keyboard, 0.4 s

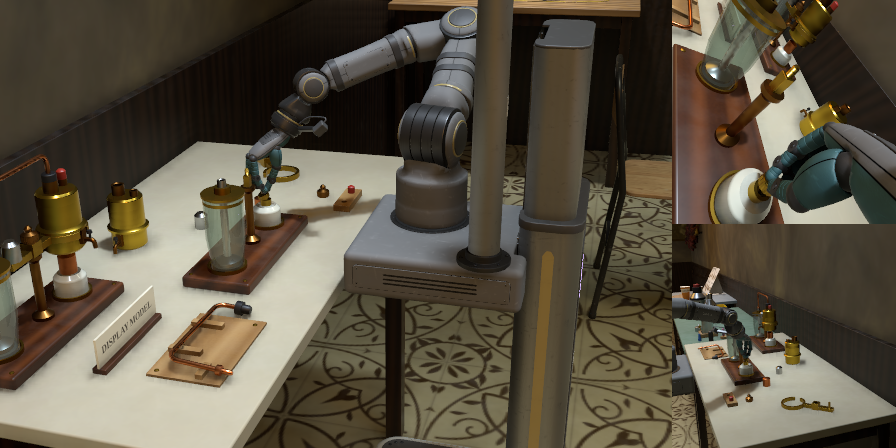R -154 632 1634, 0 100 0, -93 0 -36, 0, tips 13 37 103, 20 44 104, 5 44 104. Base. Camera 733, -1 40 92, 100 3 0

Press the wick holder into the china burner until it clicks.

> z37 thumb 0 -12 0 index -1 21 -1 middle 0 18 -1
